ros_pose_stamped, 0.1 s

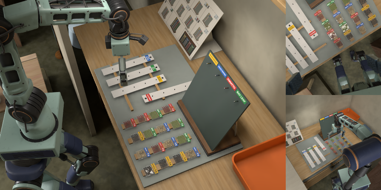R 382 111 355, 0 0 -100, 0 -100 0, 138. Base. Camera 425 -720 1303, 2 60 -80, 100 -7 -3
pose: {position: {x: 0.3824, y: 0.1115, z: 0.3547}, orientation: {x: 1.000, y: 0.000, z: -0.002, w: 0.001}}
gripper: {position: 0.1380}
base: {forward: 0.0000, left: 0.0000, turn_left: 0.000}

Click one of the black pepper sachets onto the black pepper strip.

pose: {position: {x: 0.3804, y: 0.1109, z: 0.3556}, orientation: {x: 1.000, y: 0.000, z: 0.000, w: 0.000}}
base: {forward: 0.0106, left: 0.0037, turn_left: 0.000}
